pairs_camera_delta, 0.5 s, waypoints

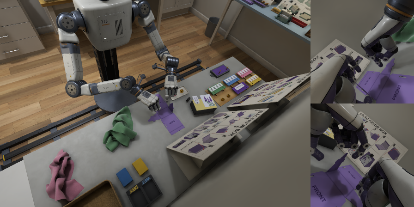R 11 36 885, 34 74 58, 79 11 -60, 0, tips 21 44 80, 18 44 123, 6 44 75, -10 40 66, -22 39 60. L 68 -26 909, -5 92 40, 6 -39 92, 39, tips 15 -10 116, 15 -84 116, 6 -44 75, -10 -40 66, -21 -39 60. Base. Camera 802, 11 -55 -83

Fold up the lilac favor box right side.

R: position x=-7 y=+30 z=-25 rotation rx=+1.1 ry=-15.2 rz=-12.7 thumb thumb_x=+0 thumb_y=+0 thumb_z=+0 index index_x=+0 index_y=+4 index_z=+1 middle middle_x=+0 middle_y=-1 middle_z=+1 ring ring_x=+0 ring_y=-1 ring_z=+1 little little_x=+0 little_y=-1 little_z=+0 | L: position x=-20 y=-2 z=+18 rotation rx=-4.1 ry=-12.9 rz=-12.9 grip=+1 thumb thumb_x=+0 thumb_y=+1 thumb_z=-1 index index_x=+0 index_y=+0 index_z=+0 middle middle_x=+0 middle_y=-1 middle_z=+0 ring ring_x=+0 ring_y=-1 ring_z=-1 little little_x=+0 little_y=-1 little_z=-1 | base forward=+0 left=+0 turn_left=+0.0
